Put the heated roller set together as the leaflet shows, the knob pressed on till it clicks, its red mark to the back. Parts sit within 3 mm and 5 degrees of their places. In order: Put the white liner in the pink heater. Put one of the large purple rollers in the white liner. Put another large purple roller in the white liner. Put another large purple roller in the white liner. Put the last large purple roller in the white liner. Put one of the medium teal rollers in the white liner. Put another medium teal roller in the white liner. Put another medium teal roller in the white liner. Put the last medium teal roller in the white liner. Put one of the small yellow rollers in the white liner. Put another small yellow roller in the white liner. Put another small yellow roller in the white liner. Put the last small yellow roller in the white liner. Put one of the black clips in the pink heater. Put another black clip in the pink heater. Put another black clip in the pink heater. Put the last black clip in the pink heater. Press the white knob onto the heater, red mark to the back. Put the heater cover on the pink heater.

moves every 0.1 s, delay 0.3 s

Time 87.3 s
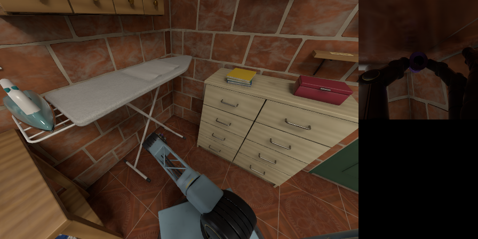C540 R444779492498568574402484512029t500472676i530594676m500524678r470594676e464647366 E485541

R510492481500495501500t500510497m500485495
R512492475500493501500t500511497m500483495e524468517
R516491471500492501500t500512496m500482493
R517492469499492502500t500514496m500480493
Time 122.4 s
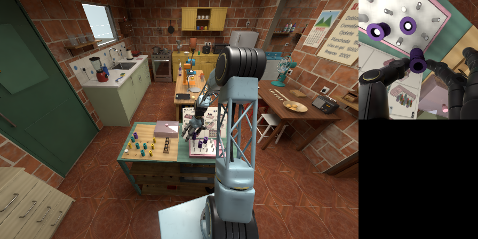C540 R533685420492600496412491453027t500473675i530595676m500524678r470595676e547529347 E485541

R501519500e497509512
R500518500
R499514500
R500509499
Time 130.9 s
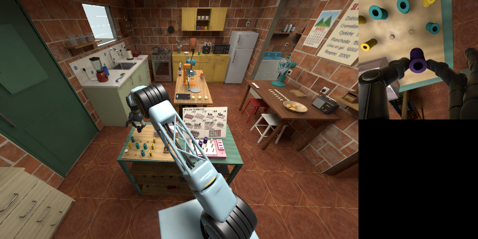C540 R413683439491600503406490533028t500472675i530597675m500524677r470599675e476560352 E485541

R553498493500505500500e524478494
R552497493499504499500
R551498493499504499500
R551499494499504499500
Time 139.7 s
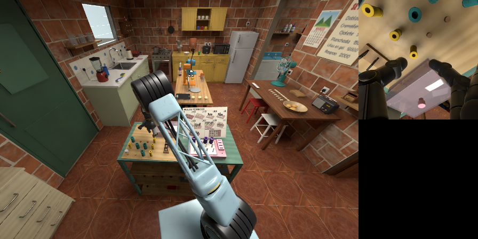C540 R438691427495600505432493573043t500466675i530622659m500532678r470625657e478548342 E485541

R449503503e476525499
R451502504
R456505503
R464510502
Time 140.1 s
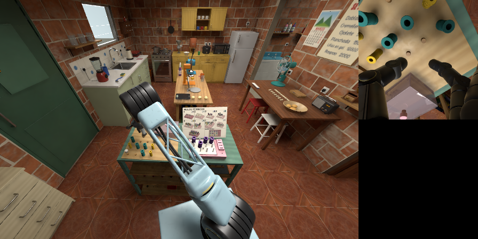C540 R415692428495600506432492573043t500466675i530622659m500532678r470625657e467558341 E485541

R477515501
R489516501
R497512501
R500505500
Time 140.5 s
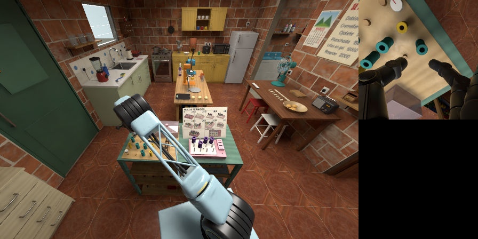C540 R396695429495600506432492573043t500466675i530622659m500532678r470625657e458571342 E485541

hold
hold
hold
R501505501t500502501m500498500
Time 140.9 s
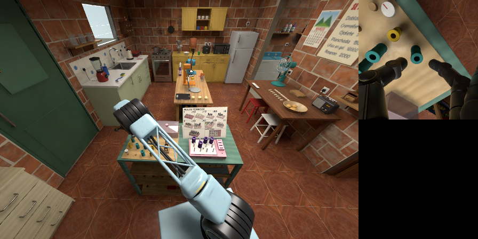C540 R393700429495600506432492573043t500466675i530622659m500532678r470625657e456575343 E485541

R501510501t500503499i500502498m500493498r500498501
R501513500500499501500t500501500m500498500r500499500
R500513499t500502500m500497500
R500511499t500500501i500504496m500502501r500502499
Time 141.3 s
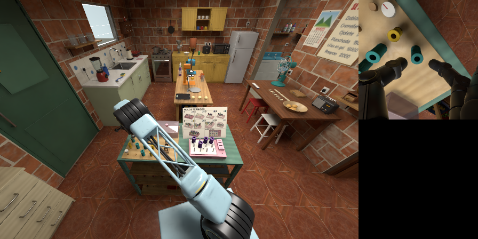C540 R393701430494600506432492573042t500466676i530622659m500532678r470625657e456575344 E485541

R500509500
R500505500
Ri500505496
hold
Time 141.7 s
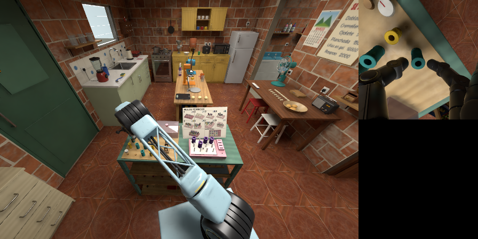C540 R393706429494600506431491572037t500468676i530621660m500528678r470624657e455578345 E485541

R500500500i500503497
Rt500503500m500498500
Rt500506500m500495500
Rm500495500
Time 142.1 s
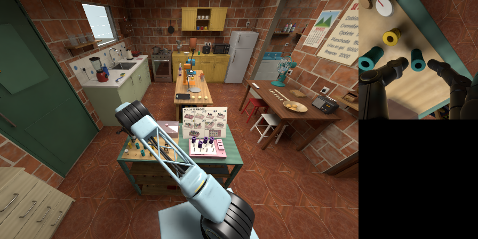C540 R393708429493600506431491572038t500468676i530624657m500529678r470625657e455578345 E485541

Rt500506500m500495500
Rt500506500m500495500
Rt500503499i500499501m500496499
Rt500508497i500494505m500486495r500497503
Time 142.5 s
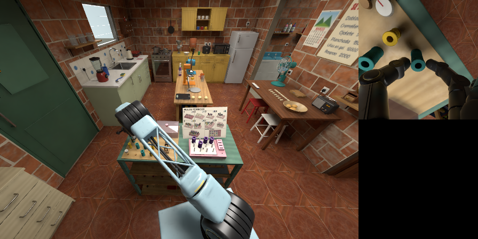C540 R393708429493600506431491572029t500472676i530625656m500525678r470625657e455578345 E485541

Rt500514494i500493506m500477490r500493506
R501498500t500516494i500493506m500475490r500491508
R501491500t500516494i500492506m500475490r500492506
R501482500i500492506r500492506
R502470500i500492506r500493505
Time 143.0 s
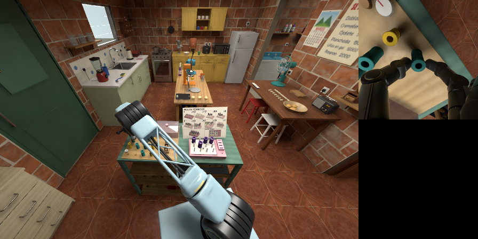C540 R393708429493600506431491572024t500475676i530621660m500523678r470622659e455578345 E485541

R506462499i500492505
R516459498i500492505e510470488
R526462499i500492505r500501499e514467488
R537472498i500492504e520467492
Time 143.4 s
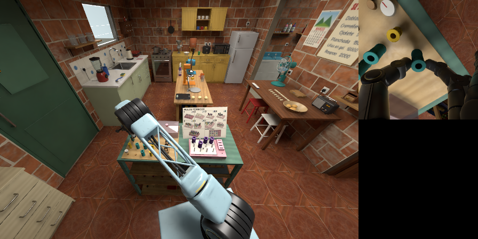C540 R393700429493600506431491572024t500475676i530612667m500523677r470608670e457574344 E485541

R546482498e524468495
R550490497e525471496
R551495497i500496502
R552498496
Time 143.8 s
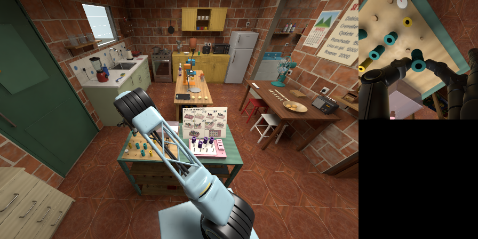C540 R404685429493600507431490572024t500475676i530602673m500523677r470604673e464560339 E485541

R553498497
R553497497
R553498497
R552498496
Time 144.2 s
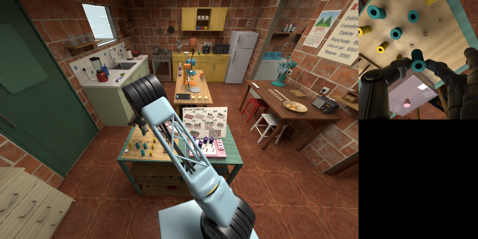C540 R426682427493600507431490572024t500475676i530596676m500523677r470603674e475547338 E485541

R552498496
R552497496
R552497497e522487498
R552498497
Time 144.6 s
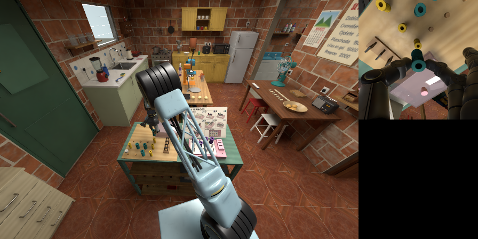C540 R449681426493600507431490572024t500475676i530595676m500523677r470603674e487539338 E485541

R552498497
R553497497
R553498496
R552498496
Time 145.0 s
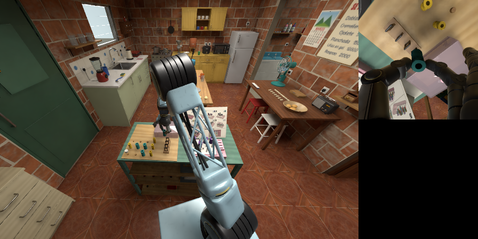C540 R472680425493600507431490572024t500475676i530595676m500523677r470603674e498533338 E485541

R552498497
R552498497
R552498496
R552497496500501499500e521495499
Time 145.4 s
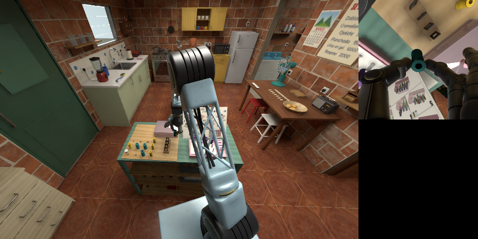C540 R495679423493600507431490572024t500475676i530595676m500523677r470603674e511528338 E485541

R553497497e520496500
R552498496e522497501
R550498497e522498502
R543499497
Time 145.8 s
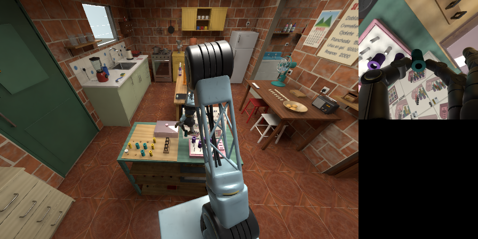C540 R518678422493600507432490572024t500475676i530595676m500523677r470603674e522525338 E485541

R533500498
R521505499
R511509499
R504507499
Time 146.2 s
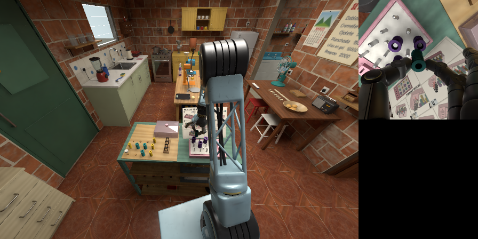C540 R539678421493600507432491572024t500475676i530595676m500523677r470603674e531524339 E485541

hold
hold
R500500500
R500501500
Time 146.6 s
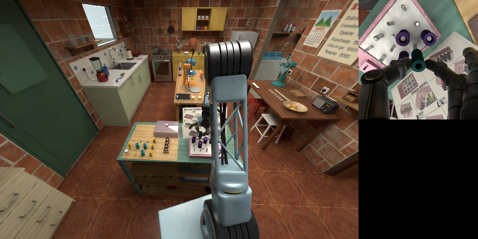C540 R546680420494600506432491572024t500475676i530595676m500523677r470603674e534525340 E485541

R500505500
R500510499499500499500
R500512499
R500511500
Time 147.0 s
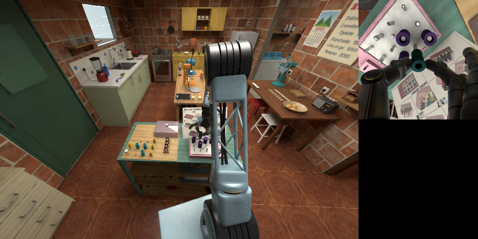C540 R546681420494600507432491572024t500475676i530595676m500523677r470603674e534525341 E485541

R500509500
R500510500
R500514499
R500517499
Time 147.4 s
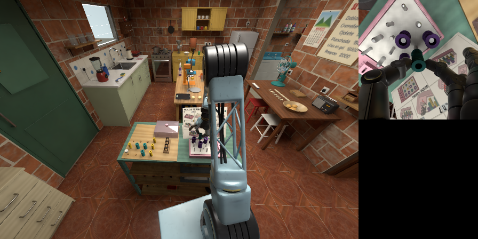C540 R546685420495600506432492573024t500475676i530595676m500523677r470603674e534527344 E485541

R500518500
R500518500
R500514500
R500509500
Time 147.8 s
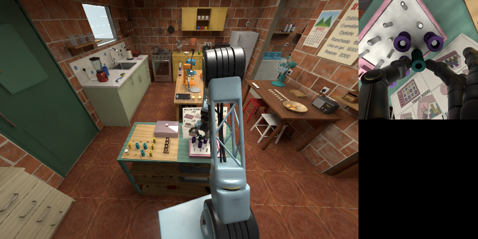C540 R546691420495600506432492573024t500475676i530595676m500523677r470603674e535530348 E485541

hold
hold
hold
R500500500
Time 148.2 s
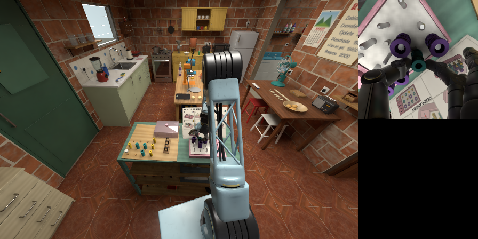C540 R546697420495600505432492573024t500475676i530595676m500523677r470603674e535533352 E485541

Rt500512496m500482494r500504497
Rt500504499m500494499r500502499
Rt500499500m500500501r500501500
Rm500500499
Rt500499500m500500499
Rm500501499r500499500
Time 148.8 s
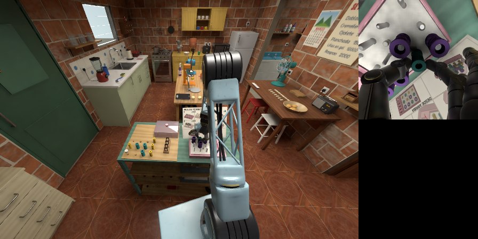C540 R546698420495600506432492573025t500475676i530595676m500523678r470602674e535533352 E485541

Rt500497500i500505497m500503500r500504498
Rt500494500i500513493m500505500r500510493
Ri500519489r500515490
Rt500497500i500519488r500513491
R500498500i500515489r500512491
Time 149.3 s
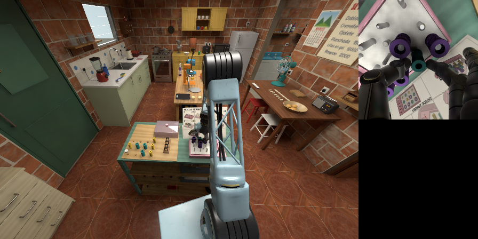C540 R546698420495600506432492573029t500473676i530596676m500526678r470603673e535533352 E485541

R500491500i500510492
R499483499i500506495r500505495
R493475499i500504497r500503497
R485472499r500503498e486487481
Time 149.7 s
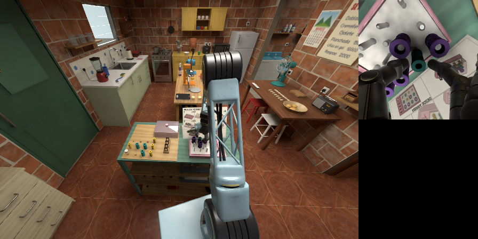C540 R546697420495600506432492573038t500468676i530618663m500530678r470619662e535533352 E485541

R472480499
R460491498
R453500497
R449504497i500501499
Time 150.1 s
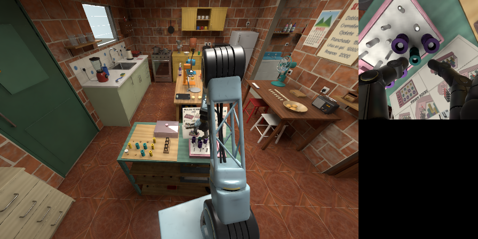C540 R542688420495600506432492573038t500468676i530625657m500530678r470624657e532528345 E485541

R447505497
R447505497
R448505497i500502498e471505496
R448505497e471506496
